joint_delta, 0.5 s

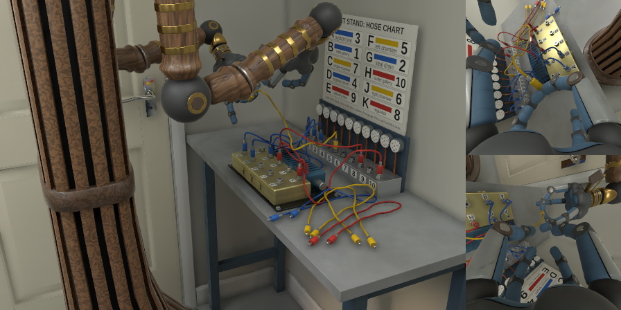R joints 13 -4 -23 117 50 -102 -17, 467 56 1159, -6 77 -63, 74 46 49, 51, tips 0 -36 179, 36 0 179, 0 35 179, -36 0 179. L joints -2 -18 19 118 52 -97 7, 429 174 1051, 18 -69 -71, -97 -25 0, 0, tips 0 9 162, 115 0 177, 0 -9 162, -115 0 177. Torso joints 678. Camera -202 -1204 1485, 35 86 -38, 92 -39 -3

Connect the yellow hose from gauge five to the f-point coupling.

R480521487425566504374501t500500500i500500500m500500500r500500500 L500499500501501500499500t500493494i500500500m502511491r501500500
